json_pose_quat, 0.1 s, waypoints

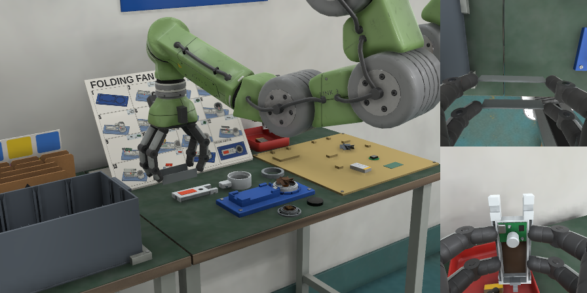R 760 -417 870, 80 -45 -39, -49 -87 0, 29, tips 19 -23 130, 18 22 131, -18 22 130, -18 -22 130. L 471 209 930, 0 0 -100, -21 -98 0, 75, tips 18 43 146, 18 -48 146, -18 -46 146, -18 46 146. Base. Camera -369 913 1327, 68 -67 -31, -71 -70 -3
{"right": {"position": [0.760, -0.417, 0.870], "rotation": [0.141, 0.806, -0.212, 0.534], "gripper": 0.029, "thumb": [0.019, -0.023, 0.130], "index": [0.018, 0.022, 0.131], "middle": [-0.018, 0.022, 0.130], "ring": [-0.018, -0.022, 0.130]}, "left": {"position": [0.471, 0.209, 0.930], "rotation": [0.002, 0.994, -0.105, -0.001], "gripper": 0.075, "thumb": [0.018, 0.043, 0.146], "index": [0.018, -0.048, 0.146], "middle": [-0.018, -0.046, 0.146], "ring": [-0.018, 0.046, 0.146]}, "base": [0.000, 0.000, 0.000]}

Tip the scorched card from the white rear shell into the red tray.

{"right": {"position": [0.756, -0.413, 0.865], "rotation": [0.154, 0.768, -0.204, 0.588], "gripper": 0.013, "thumb": [0.019, -0.020, 0.129], "index": [0.017, 0.017, 0.129], "middle": [-0.018, 0.016, 0.127], "ring": [-0.019, -0.016, 0.127]}, "left": {"rotation": [0.000, 0.994, -0.105, -0.001], "gripper": 0.061, "thumb": [0.018, 0.039, 0.146], "index": [0.018, -0.043, 0.146], "middle": [-0.018, -0.042, 0.146], "ring": [-0.018, 0.043, 0.146]}, "base": [0.000, 0.000, 0.001]}
